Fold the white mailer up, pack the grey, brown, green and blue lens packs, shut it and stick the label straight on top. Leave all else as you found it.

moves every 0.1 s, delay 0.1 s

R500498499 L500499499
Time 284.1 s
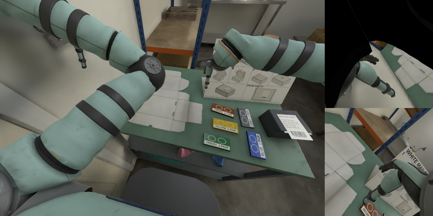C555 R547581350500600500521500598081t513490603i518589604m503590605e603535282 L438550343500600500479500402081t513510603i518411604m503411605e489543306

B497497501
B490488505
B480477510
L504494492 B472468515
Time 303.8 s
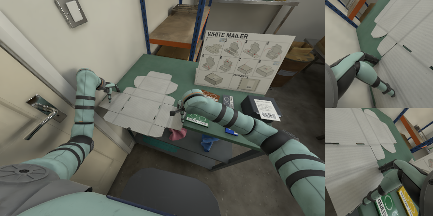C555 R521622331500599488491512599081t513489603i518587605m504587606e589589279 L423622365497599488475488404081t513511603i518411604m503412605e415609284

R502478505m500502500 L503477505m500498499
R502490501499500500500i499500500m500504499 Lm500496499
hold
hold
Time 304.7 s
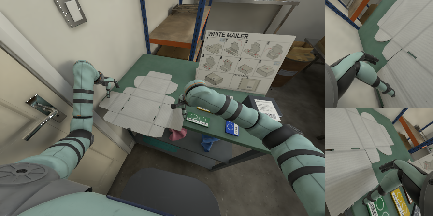C555 R522615332501599486491514599081t513489603i517590604m504590605e589584281 L424615366497599487475486404081t513511603i518411604m503411605e415605288

hold
L501499499
hold
R494495495503499501500 L505496498501501500500
R480488486510498502500 L513490496502504499500e507501503
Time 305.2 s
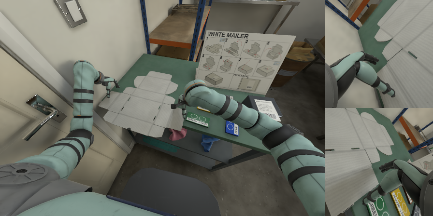C555 R522615332501599486491514599081t513489603i517590604m504590605e589584281 L424615367497599487475486404081t513511603i518411604m503411605e415605288

R467486479516497502500 L522491495502507499500e510503503
R459491475519497503500e481512502 L529497494503509499500e511506500
R456497472520497504500e476516499 L532503494504510498500e512508496
R456498472521496504500e472518497 L532505494504511498500e512508495
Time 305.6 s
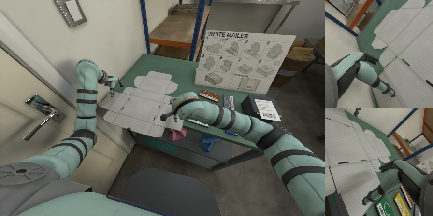C555 R509610325498600508487492599081t513489603i517590604m504590605e583587282 L433613365497600491466490407081t513511603i518411604m503411605e418607288

R456498472521496503500e469517497 L532505493503511498500e512508495
R456499472521496504500e467514497 L532506493503510498500e513508496
R456499472521496504500e466511497 L531506494504510498500
R456499473521496504500e464508497 L527508495503508498500
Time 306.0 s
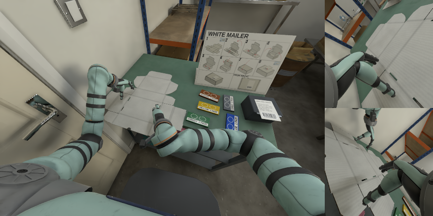C555 R488610314491592539483460590081t513489603i517590604m504590605e570595280 L447616363498600497451496413081t513511603i518411604m503411605e423611286

R460503475521496503500e466505497 L519511496502506499500
R469511480523497500500e471503497 L510513497
R480520486524498496500e479505494 L504512498
R491528492524498494500e488511489 L501512499
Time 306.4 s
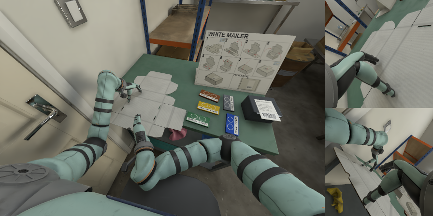C555 R471612305486573567480432571081t513489603i517590604m504590605e554598278 L455621362500600500443500418081t513511603i518411604m503411605e427614283

R500526499519499494500e497513488 L500511499
R505513508509499497500e504506496 L500510499
R506503516502499499500
R507499519 Lm501501502
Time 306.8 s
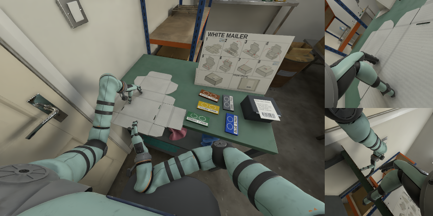C554 R469621306489553584473417549081t513489603i517590604m504590605e551603276 L456623363501600503443503418081t512510603i518411604m502410604e428615283

R505495515499501500500
R503489508499502500500 L500509500497501501500m501500503
R501485504499502500500
R501484504499503499500 Lm502500503
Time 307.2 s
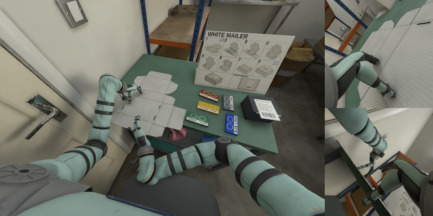C555 R471619311490554584473417550081t513489603i517590604m504590605e554600278 L456623363501600503443503418081t512511603i518411604m503411604e427615282

R502483505498504499500
R502483506498504499500e497496503 Lt501499501m502499502
R503484510495504500500t498504501
R504484515488506501500 Lt501498501
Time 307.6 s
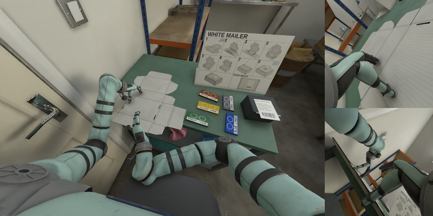C554 R472613313496556583475419553081t514486602i517590604m504590605e553600279 L456623364501600503443503418081t513512603i518411604m503411606e427615283

R506485519482506502500t497507502e498496503 Lm503499501
R507489522479506503500t497508503e499494505 Lm503499501
R507492524478506503500t497509503e497496503 Lt500498501
R508495524477506504500t498510503e497493506
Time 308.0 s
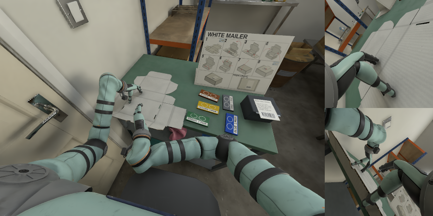C554 R474608320500575567483434574081t513485602i517590604m504590605e552598280 L456623364501600503443503418081t513511603i518411604m503410606e427615283

R508498525476505504500t500510503e499485512
R508501525476505504500t501509503e499483513 Lm503500501
R509503524478505503500e500482513
R509505523482505502500t502507502e500483511
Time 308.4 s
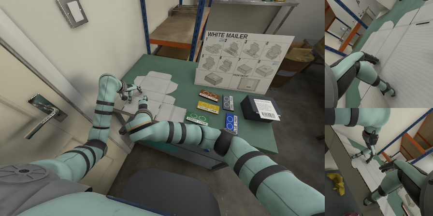C554 R477608328500593536492464593081t511490603i517590604m504590605e551593284 L455623363501600503443503418081t513510603i518411604m503410606e427615283

R509506522487506502500t502506502e499488507 Lm503500501
R509507521490506501500 Lt499499500
R509509521493504500500
R508511520495504500500t501506502 Lt499500500
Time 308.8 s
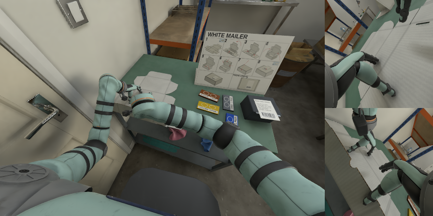C554 R481611336500599514501486599081t512490603i517590604m504590605e551588287 L455623364501600503443504418081t514510603i518411604m503410605e427615283

R507510515497503500500 Lm503501501
R504505508 Lt498499500
R500492500501500500500 Lt498499500
R496471491503498500500e501490506
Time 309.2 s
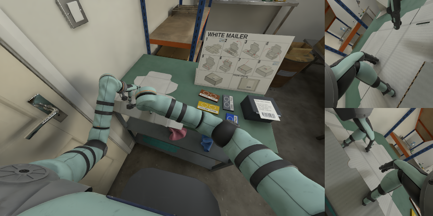C554 R483614342501600508505492600081t513488603i517590604m504590605e550586288 L455623363501600503443504418081t513511603i518411604m503410605e427615282

R499463480503496500500e508487508
R509474467500494500500e516499502
R517488459498493500500t499499500e526502501 L501509499
R521498455497493500500t499495499e533493505
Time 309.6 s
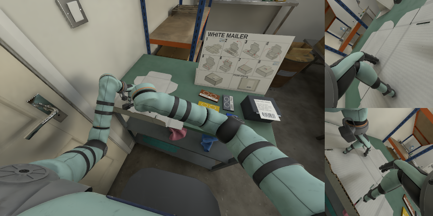C555 R484602333500599511499489599081t514495605i517590604m504590605e554584289 L456623363501600503443504418081t514511603i518411604m504410605e428615282

R521508461497494499500e533486506 Lt498498500m503501502
R516519475499496499500t500496499e526495500
R510527489502498500500e517509493
R506530498505499500500e512514491 Lt498497501
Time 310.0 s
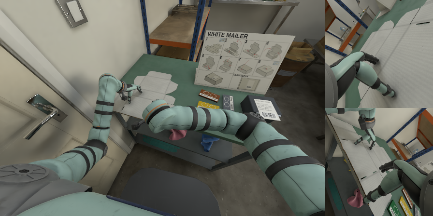C555 R492606317499600510491490599081t513491604i517590604m504590605e567582290 L455623363501600503443503418081t513511603i518411604m503410605e427615282

R504524508505499500500 Lt498496501
R504508518504500500500
R505497524 Lt498495501m503502502
R505494527502500501500
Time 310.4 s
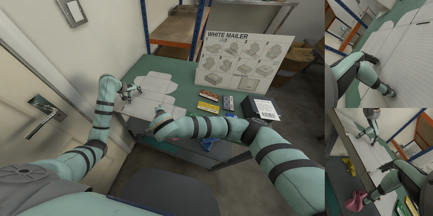C555 R494615320499599517490483598081t513489603i517590604m504590605e571585288 L455623363501600503443503418081t513511603i518411604m503410605e427615282

R501494527 Lt498494501
R495493525
R488493523t500502501e487487508 Lt498494501m504502503
R483494520499500500500 Lt498495500m504503503
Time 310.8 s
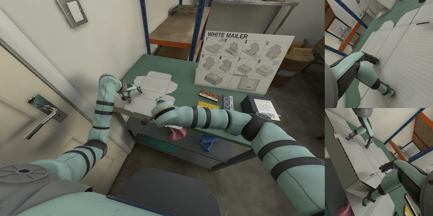C554 R493613332498598519490481598081t513488603i517590604m504590605e571580291 L455623363501600503443503418081t513509603i518411604m503409605e427615282

R479496516497500500500 Lt498497500
R476500512495500500500 Lt499498500
R474503507493500499500 Lt498497500
R474505500491500499500t502501501 Lt499497500m503503501
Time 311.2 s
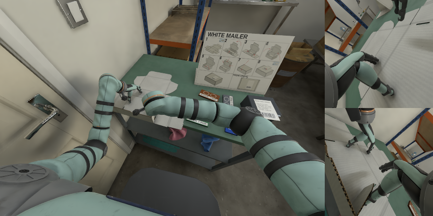C554 R484612339499599514490486598081t512489603i517590604m504590605e561576293 L455623363501600503443503418081t512508603i518411604m503410606e427615282

R476507494491500500500
R479510490491500500500e478496499 Lt500497501
R486509490493500500500e485493501
R494503494497500500500t502500500
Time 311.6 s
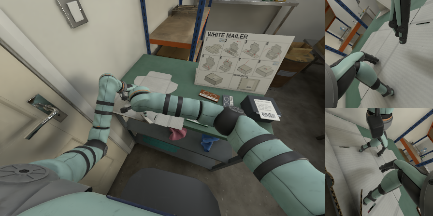C554 R474615336500600500490500599081t512490603i517590604m504590605e548574293 L455623363501600503443503418081t512508603i518411604m504410605e427615282

R501493500e501492503
R506477505502500501500e507484507
R509466508504500501500t502498500e510481507
R510463508505500500500
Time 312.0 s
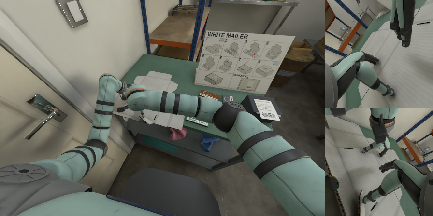C555 R473612335500600498490502599081t514491604i517590604m504590605e548570294 L456623363501600503443503418081t512509603i518411604m504410605e427615282

R508470506504500500500t500499500
R504485503t498500500
R501496501
R501499501 Lt501497500
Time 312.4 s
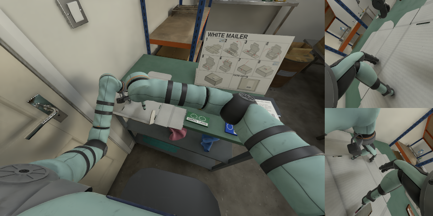C554 R476600338500600504489496599081t514490603i517590604m504590605e551564296 L455623363501600503443503418081t512509603i518411604m504410605e427615282

hold
Lm503503501
Lt501497501
R501500502
